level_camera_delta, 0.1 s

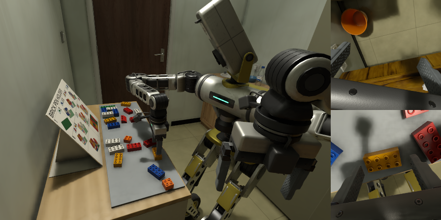R -8 474 620, 0 100 0, -26 0 97, 75. L 177 256 228, 0 100 0, 100 0 -10, 110. Base. Camera 1331, 3 43 90, 100 -6 0

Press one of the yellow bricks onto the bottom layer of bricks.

R503503495499500500500 L500500500 B500500500
